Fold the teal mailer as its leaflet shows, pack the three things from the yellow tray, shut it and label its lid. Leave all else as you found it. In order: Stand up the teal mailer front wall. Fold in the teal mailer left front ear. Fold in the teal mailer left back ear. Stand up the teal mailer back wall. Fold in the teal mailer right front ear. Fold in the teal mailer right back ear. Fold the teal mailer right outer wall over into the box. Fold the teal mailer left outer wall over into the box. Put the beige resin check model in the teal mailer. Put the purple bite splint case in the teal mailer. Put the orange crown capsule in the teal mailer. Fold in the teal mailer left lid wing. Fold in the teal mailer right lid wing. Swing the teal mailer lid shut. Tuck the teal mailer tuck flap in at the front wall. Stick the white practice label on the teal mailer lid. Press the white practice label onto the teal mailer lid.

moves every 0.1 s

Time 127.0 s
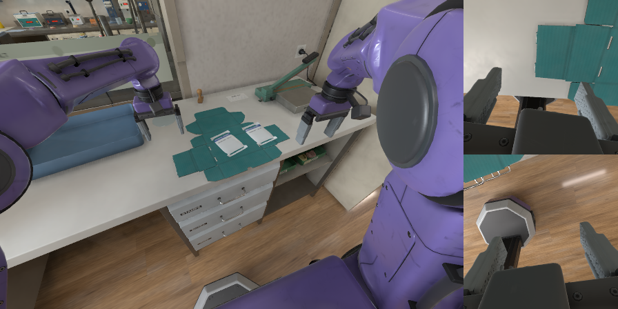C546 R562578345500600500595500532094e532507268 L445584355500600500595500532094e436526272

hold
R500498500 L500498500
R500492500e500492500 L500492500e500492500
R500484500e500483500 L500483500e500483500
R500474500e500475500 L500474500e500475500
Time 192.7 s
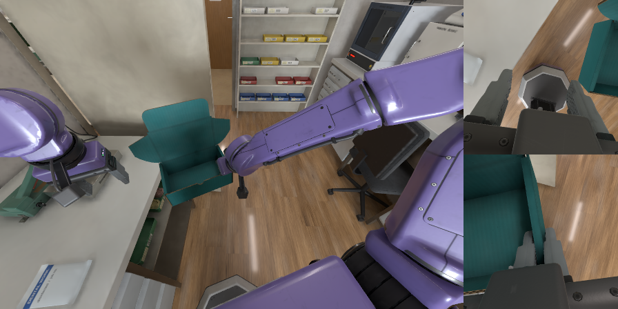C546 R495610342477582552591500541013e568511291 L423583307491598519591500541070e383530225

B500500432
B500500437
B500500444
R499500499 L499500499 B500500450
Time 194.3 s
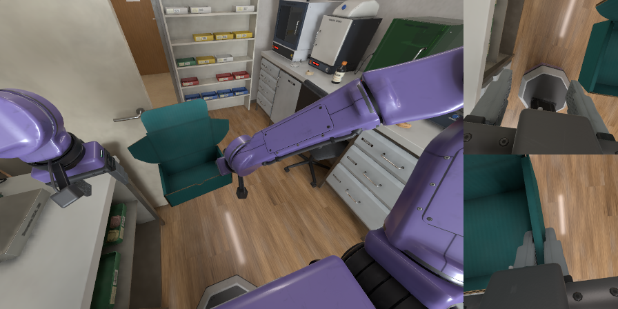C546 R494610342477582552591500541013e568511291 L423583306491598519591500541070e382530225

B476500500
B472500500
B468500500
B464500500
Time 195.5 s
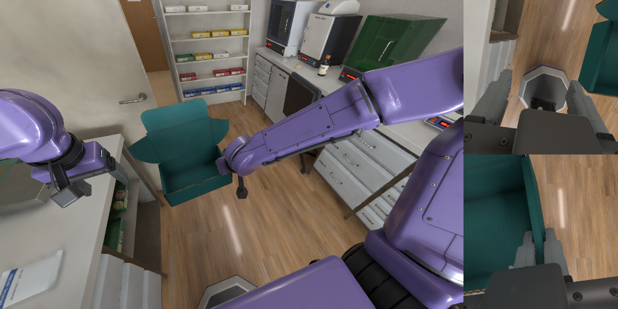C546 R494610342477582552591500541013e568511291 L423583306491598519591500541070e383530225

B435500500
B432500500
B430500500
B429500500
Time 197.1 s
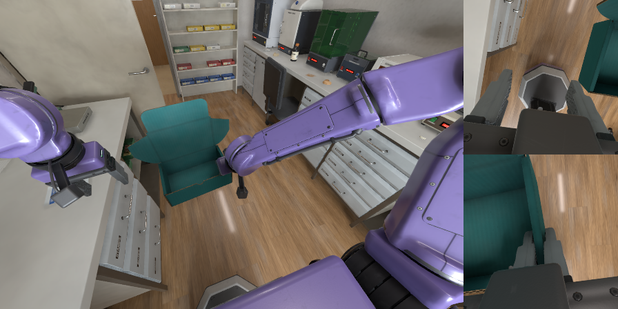C546 R494610342476582552591500541013e568511291 L423583306491598519591500541070e382530225

B416500501
B416500500
B417500500
B418500500
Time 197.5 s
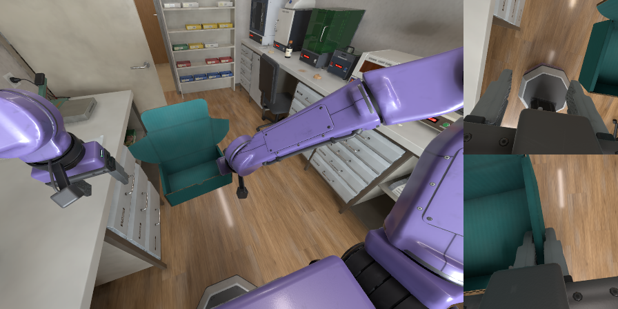C546 R494610342476582552591500541013e568511291 L423583306491598519591500541070e382530225

B419500501
B420500501
B422500500
B424500500
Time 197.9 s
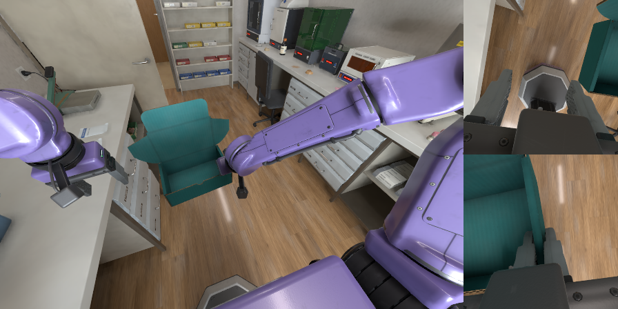C546 R494610342476582552591500541013e568511291 L423583306491598519591500541070e382530225

B425500500
B427500500
B429500500
B431500500
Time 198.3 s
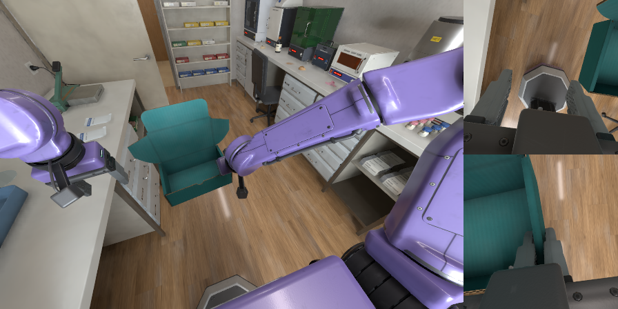C546 R494610342476582552591500541013e569511288 L423583306491598519591500541070e383530222

B433500500
B436500500
B439500500
B442500500
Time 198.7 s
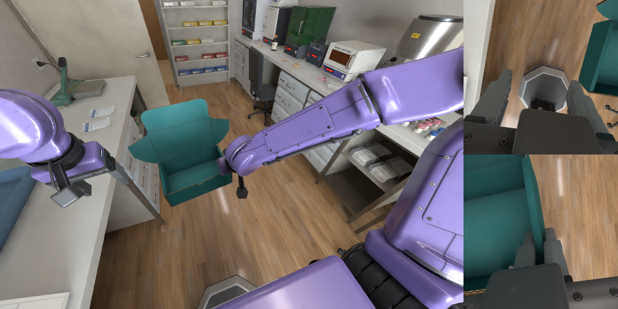C546 R494610343476582552591500541013e568511292 L423583306491598519591500541070e382530226

B445500500
B449500500
B452500500
B455500500
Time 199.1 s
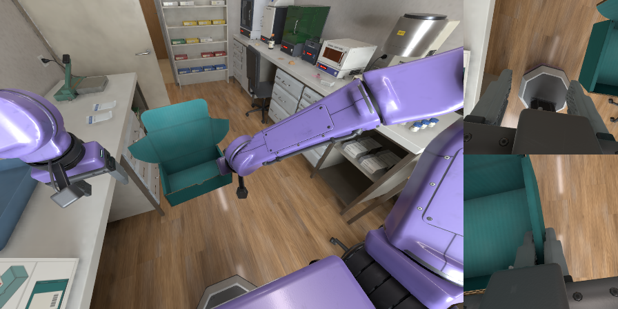C546 R494610343476582552591500541013e568511292 L423583306491598519591500541070e382530226

B458500500
B462500500
B465500500
B469500500
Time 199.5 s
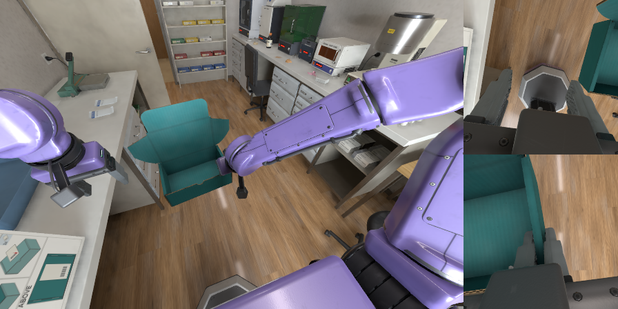C546 R494610343476582552591500541013e568511292 L423583306491598519591500541070e382530226

B473500501
B477500501
B481500500
B485500500
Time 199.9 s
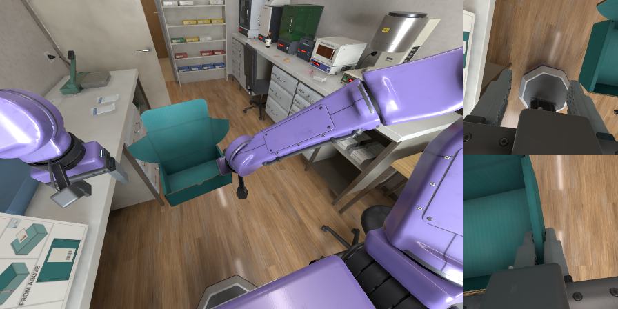C546 R494610343476582552591500541013e568511291 L423583306491598519591500541070e382530226

B489500500
L500500501 B493500500
B497500501
B498500508
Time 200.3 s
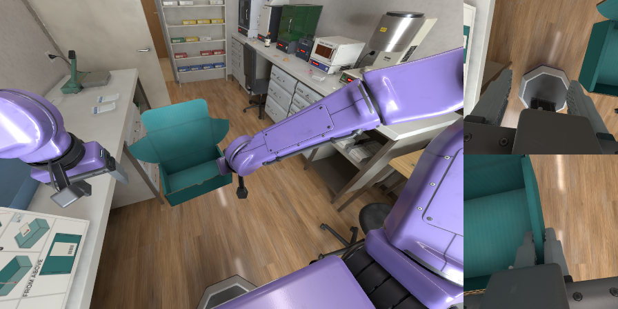C546 R494610343476582552591500541013e568511292 L423583306491598519591500541070e382530225

B496500522
L499500499 B492499540
R498498497 B489499556
B486499567
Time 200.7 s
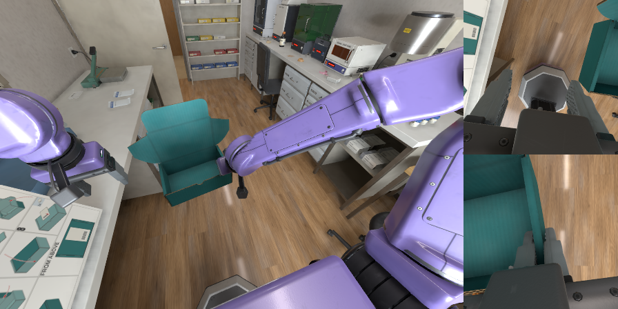C546 R494610342476582552591500541013e566511291 L423583306491598519591500541070e382530221

L498499497 B485499574
B485499577
B485499576
B486499570
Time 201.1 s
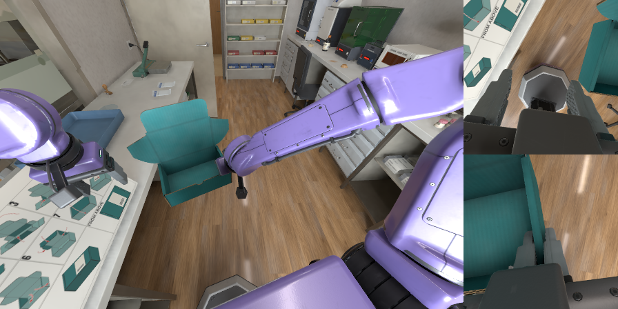C546 R494610342477582552591500541013e568511291 L423583306492598519591500541070e382530225

L501500500 B488499560
B491499547
B494499530
R502501502 L502500502 B497500513
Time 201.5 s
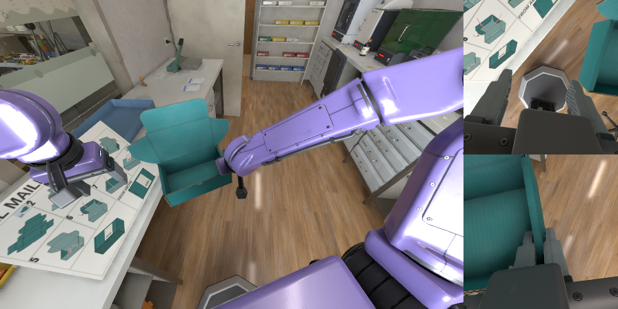C546 R494610342477582552591500541013e568511292 L423583306492598519591500541070e383530224

hold
hold
L501500501
R500499499
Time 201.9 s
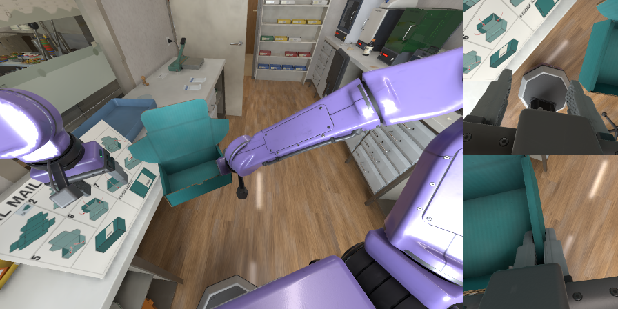C546 R494610342476582552591500541013e568511291 L423583306491598519591500541070e382530225

hold
hold
hold
hold
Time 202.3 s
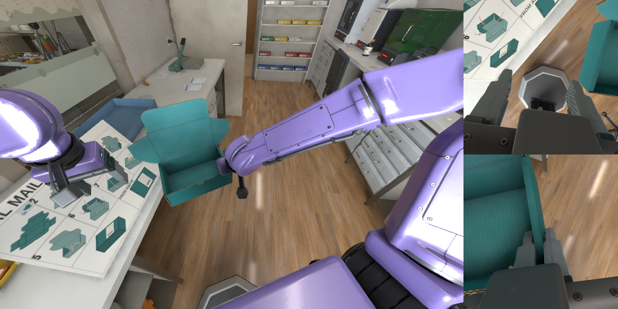C546 R494610342476582552591500541013e568511291 L423583306491598519591500541070e382530225

R495498497500502500500e499502503 L474492495500499500510e485519490
R490496493500503500500e497503506 L447485490500498500500e474536480
R485494490500504500500e492501505 L424479486e470546472
R482494488500505500500e491501505 L416479484500497500500e475545474
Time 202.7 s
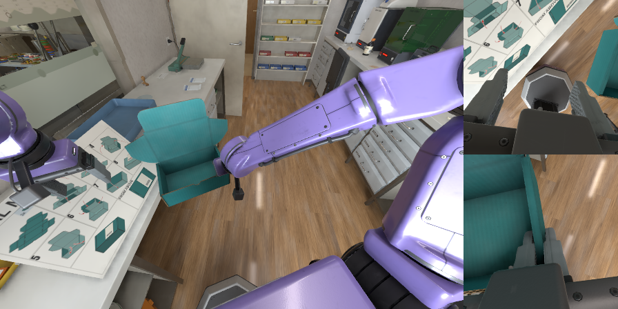C546 R492609341478582552592500539013e567512292 L410579304491598519591500542080e376539220

R483494489500505500500e490502505 L415479484500497500500e482538476
R485494489500505501500e489501504 L417480485500497501500e488531480
R487494490500504501500e486498499 L418483485499497501500e492524483
R486494490500504501500e483495495 L417487485499497501500
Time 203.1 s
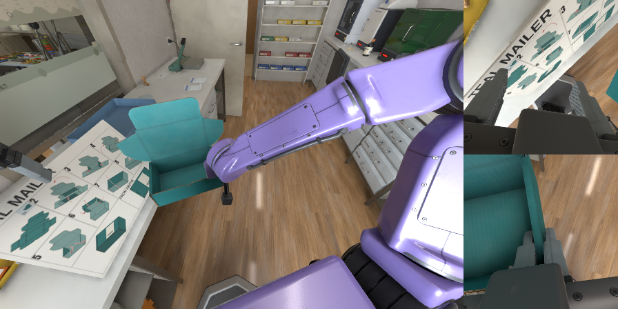C546 R488607338481582554594500534013e563512293 L386573300492598519589499545080e371550213

R485494489500505500500e481495493 L415493484499497501500
R483493489500505500500 L415499484500497501500
R484494489500505500500 L419509484500497501500
R485494490500504501500e485499498 L427519486500497501500
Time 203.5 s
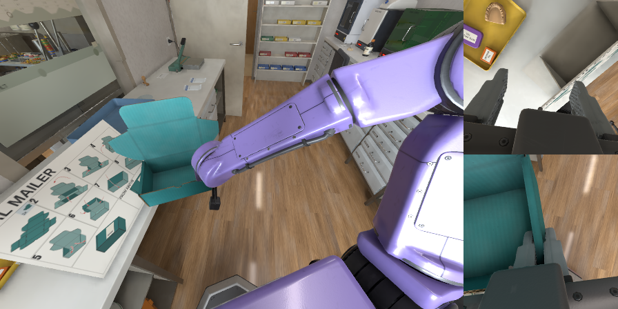C546 R482605334484582554596500528013e557510291 L359571295491598519588499547080e370556210

R486494490500504501500e488503503 L438536488499497501500
R485494490500505501500e488503504 L448551490499497501500
R485494490500505500500e485501500 L456565492500497501500
R484494490500505500500e482499495 L461573493500497501500
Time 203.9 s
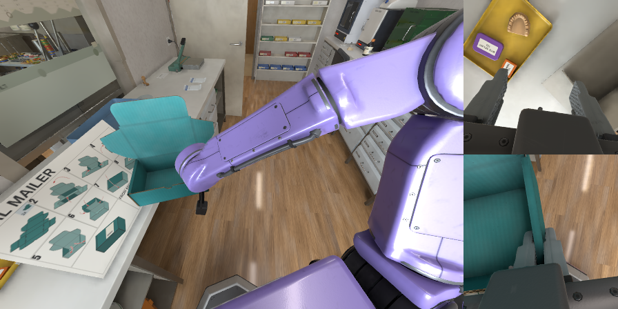C546 R477604331487582555597500523013e552510291 L338583291490598518586499550080e368563208

R484493489500505500500e482498492 L465578493500497501500
R484493488500505501500e482498491 L469580494
R485493489501505501500e483498491 L475581495500498501500
R486494490501504501500 L481578496
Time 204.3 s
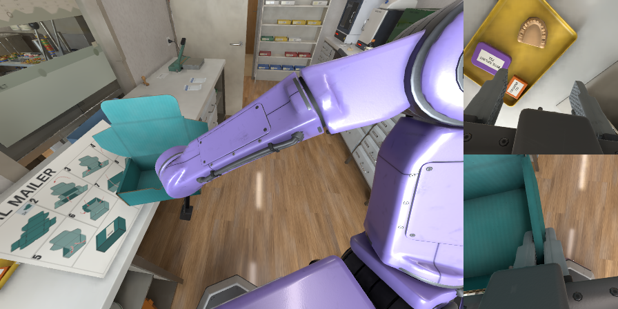C546 R472601327490582556599500517013e546510289 L326608289490598517585500553080e368570205

R491497493 L489557497
R495498497500501500500
L499509500
R501499500
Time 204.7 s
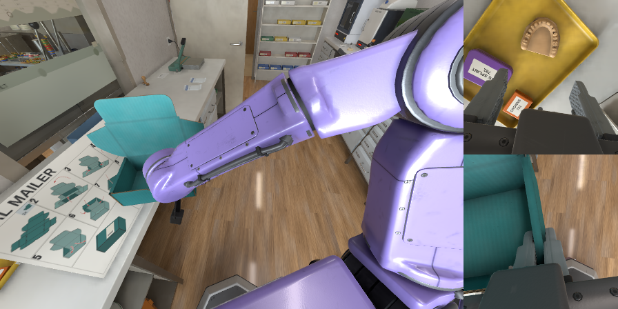C546 R469600325492582557599500514013e544510287 L323626288489598517584500554080e368572204

hold
hold
hold
L491515509501503500500
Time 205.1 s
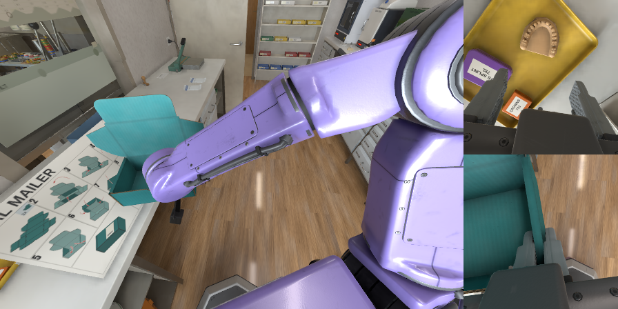C546 R469600325492582556599500514013e543510287 L322626288489598517584500554080e368572204

L484530517501505500500
L479545522500507500500
L481548522500506500500
L486540516
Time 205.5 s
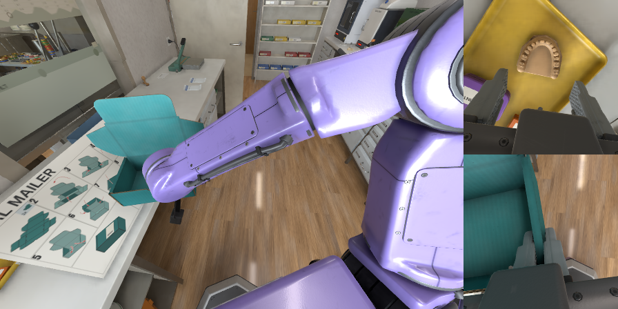C546 R469600325492582557599500514013e543510287 L317638294491598518587500548080e367568215

L492528509501502501500
L497514503
L500506501
L501502500
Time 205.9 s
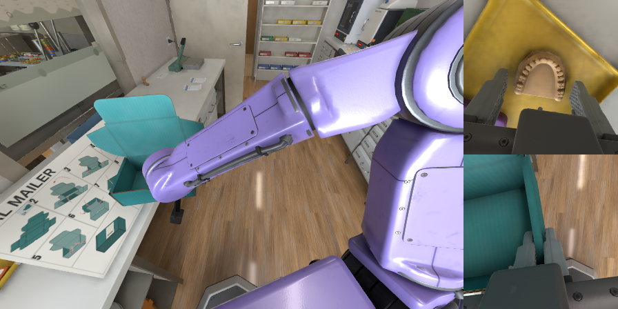C546 R469600325492582557599500514013e544510287 L315645296490598519588500547080e367568220

L500502501
hold
hold
hold
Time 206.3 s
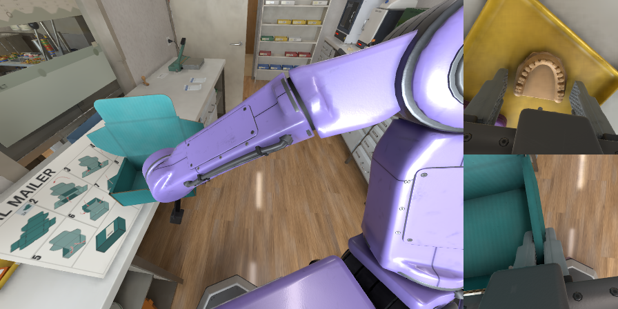C546 R469600325492582556599500514013e544510287 L315646296490598519588500547080e367568220

L501500499500500500481
hold
hold
L500500500
L500499500
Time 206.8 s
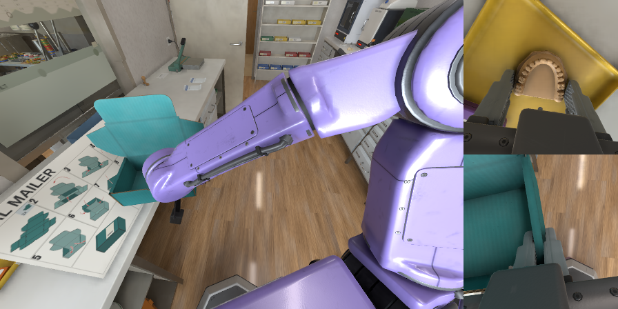C546 R469600325492582557599500514013e543510287 L315646296490598519588500547065e367568220

L500493500500500500493
L500484500500500500504
L500469500
L500458500
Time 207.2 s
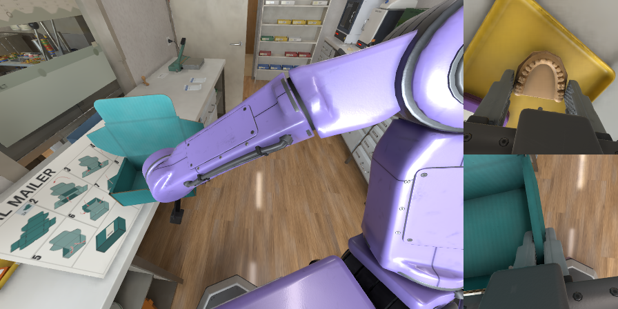C546 R469600325492582556599500514013e544510287 L315642296490598519588500547065e367567219

L501464500
hold
hold
hold
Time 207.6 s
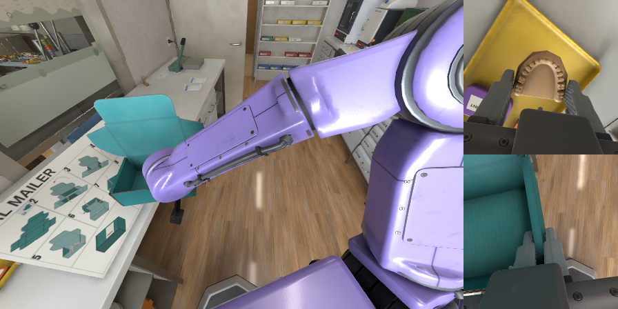C546 R469600325492582557599500514013e543510287 L315633296490598519588500547065e367565218

hold
hold
hold
hold
L501499500
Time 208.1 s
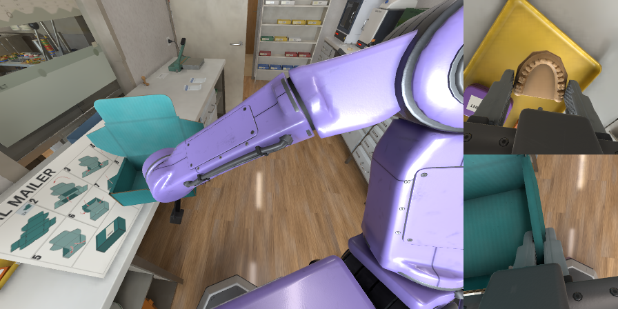C546 R469600325492582557599500514013e544510287 L315633296490598519588500547065e367565218

hold
hold
L510473502500501500500
L520448504500502500500
L531426507500504500500
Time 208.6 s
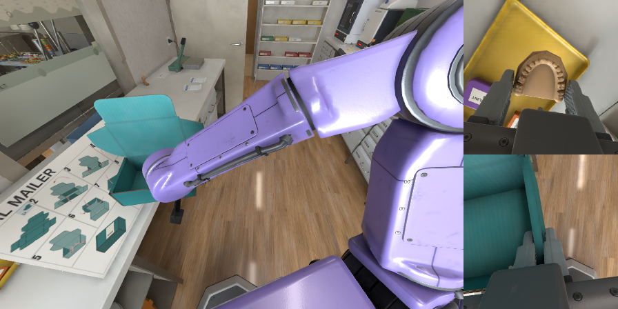C546 R469600325492582556599500514013e544510287 L319624297490598519589500546065e368564215

L539422507500505500500
L543423508500506500500
L545424508499506500500e503484499
L545425508499507499500
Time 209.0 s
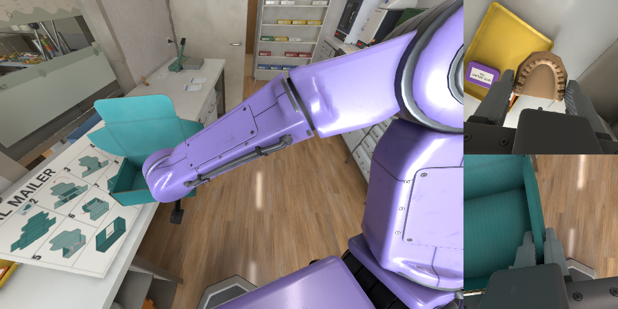C546 R469600325492582557599500514013e543510287 L332598300491598520592500540065e368560212

L546425509499507499500
L548428509499507500500
L551432510499506500500
L557443511499506500500
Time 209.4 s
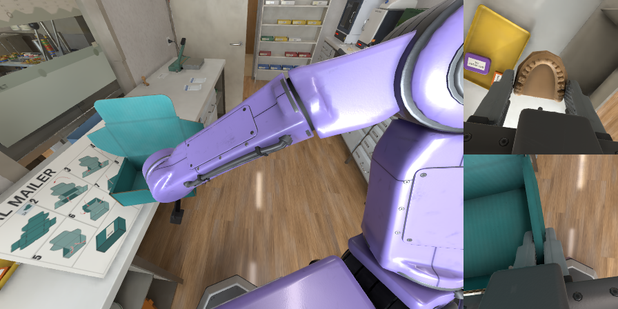C546 R469600325492582557599500514013e543510287 L348575303493598520594500533065e371551215

L564457513500506500500
L572476514500506500500e510478507
L578492515500506500500e508484507
L582506516500507499500e507487510
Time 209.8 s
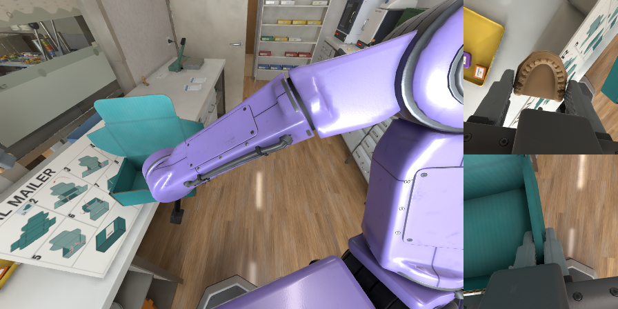C546 R469600325492582557599500514013e543510287 L372566308494598520596501527065e374542217

L583516516500507499500e507488513
L582526516500507499500e507488516
L581531516500506499500e508488521
L581532516500506499500e511485526
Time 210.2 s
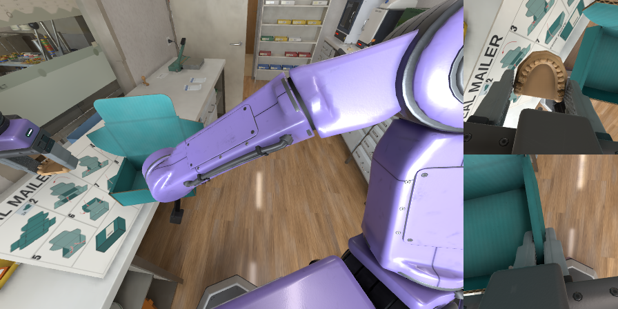C546 R469600325492582557599500514013e543510287 L398574313495598520598501520065e377538222

L582529516500505499500e516482531
L584522517500504499500e523477536
L582516516e528475539
L566512513e524481532
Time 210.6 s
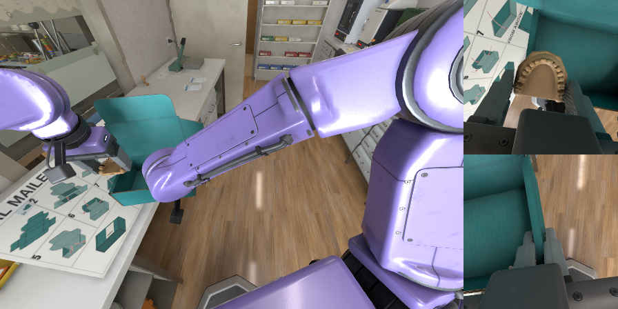C546 R469600325492582557599500514013e544510287 L425581318496598520599501516065e384530233

L545513508
L522522503
L508532501
L501539500
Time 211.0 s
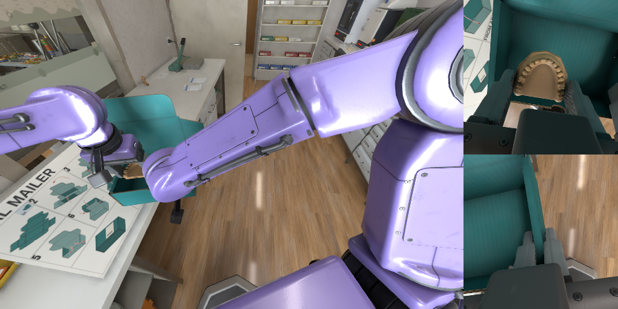C546 R469600325492582557599500514013e543510287 L433589320497598520599500516065e388528240

L500541499
L497539495e490514503
L494535491e487515499
L494530491e488514499
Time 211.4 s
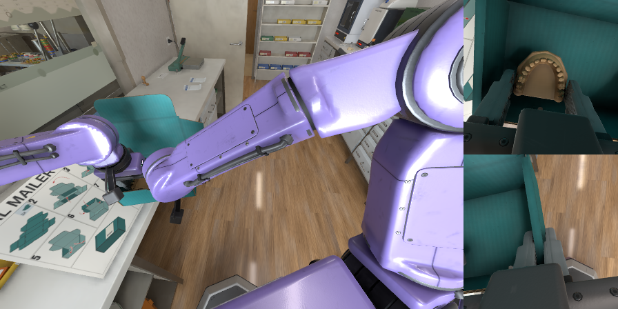C546 R469600325492582556599500514013e543510287 L432602318497598520599500516065e385532241

L496525495
L499519498
L500514500
hold
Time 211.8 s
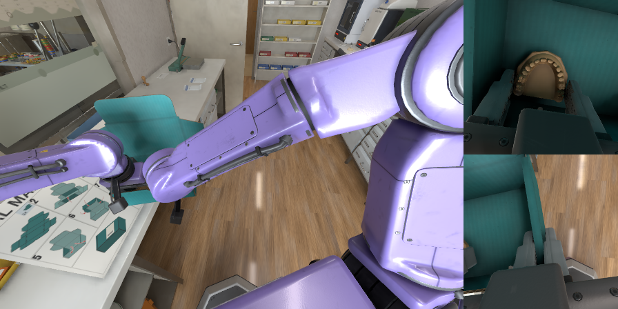C546 R469600325492582557599500514013e543510287 L432609318497598520599500516065e383535242

hold
hold
hold
L500500500
hold
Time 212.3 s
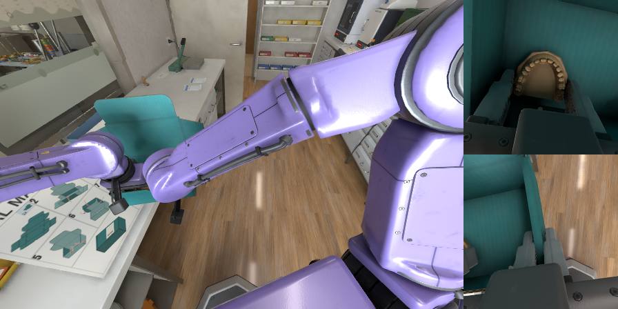C546 R469600325492582557599500514013e543510287 L432609318497598520599500516065e383535242

hold
L500501500
hold
hold
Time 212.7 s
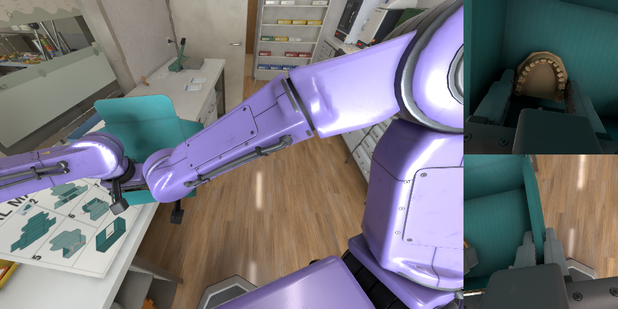C546 R469600325492582557599500514013e543510287 L431610318497598520599500516065e383535242

hold
L500499500500501500510
L500497500500501500506
L500487500
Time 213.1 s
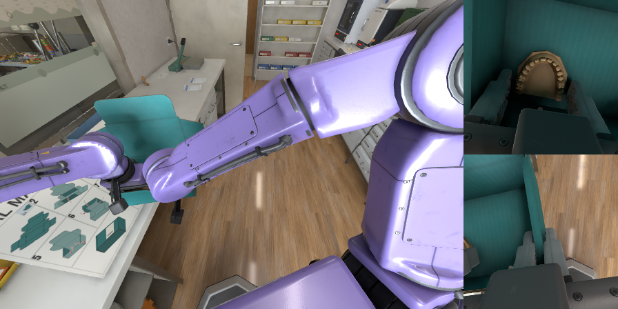C546 R469600325492582557599500514013e543510287 L431609318497598520599500515071e383535242

L501474501
L504457505e508487494
L507446508e512483497
L508440505e513482495
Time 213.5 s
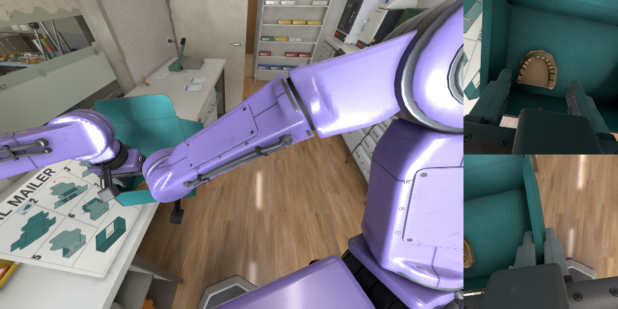C546 R469600325492582557599500514013e543510287 L433595319497598521599500515071e385532240

L501443499e509484489
L477457488500499500500e494497475
L449472479500497500503e479512462
L428482472500492500500e471523453
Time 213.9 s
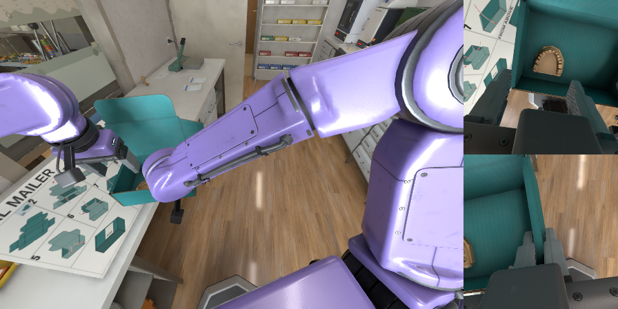C546 R469600325492582556599500514013e543510287 L424581315497598521599500516071e384529233

L419486469500487500500e472528452
L419485469500480500500e474535459
L420483470499475501500e477537466
L421482470499471501500e480539473
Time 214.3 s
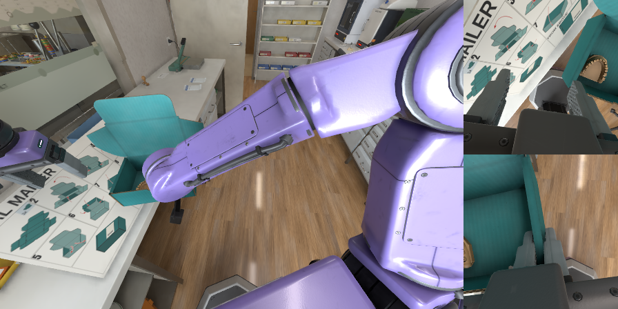C546 R469600325492582557599500514013e544510287 L398575305493598520593499538074e375540219

L419483470499469501500e485534477
L418487469500468501500e489531479
L417491468500467501500e493524480
L418497469499467501500e494523485
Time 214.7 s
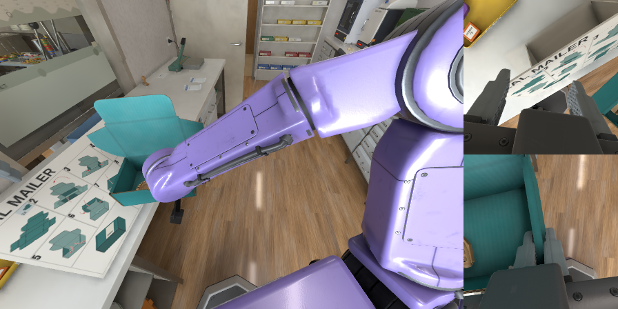C546 R469600325492582556599500514013e544510287 L371571295487598516573499568074e371551211

L421504470499467501500e495522487
L427518472499468501500e494527491
L432531473499468501500
L438547475499468501500
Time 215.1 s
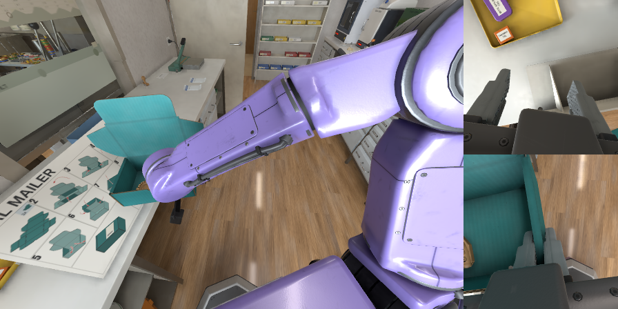C546 R469600325492582556599500514013e543510287 L346577286482598510544499590074e369560207

L442558477500468501500
L447565478500468501500
L449568479500468501500
L452569480500469501500
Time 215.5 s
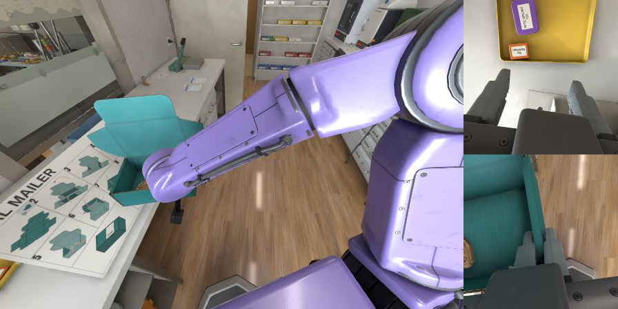C546 R469600325492582557599500514013e543510287 L329598279480598502510499600074e368569203

L455571481500471501500
L462574484500476501500
L470573488500482501500
L482554492500489501500
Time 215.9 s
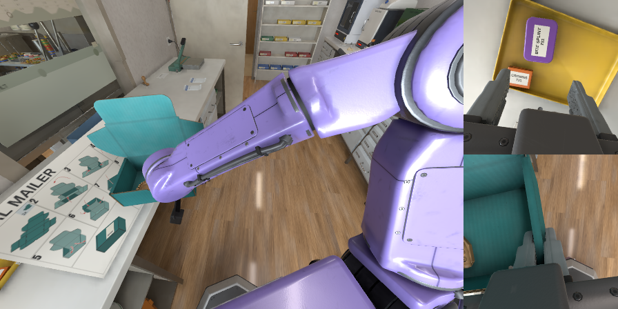C546 R469600325492582557599500514013e544510287 L317619274480598497484500599074e368573203

hold
L498509499
hold
hold
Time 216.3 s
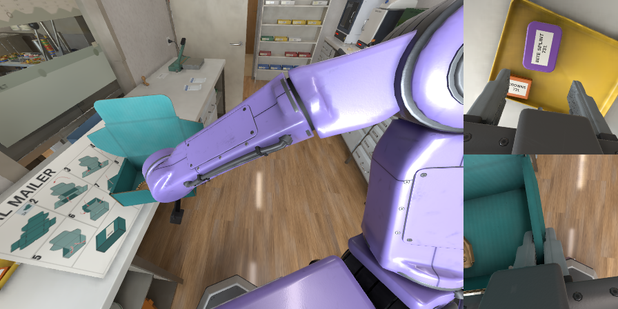C546 R469600325492582557599500514013e543510287 L315626273480598496480500598074e368574203

hold
L491516497
L482531495
L476546493
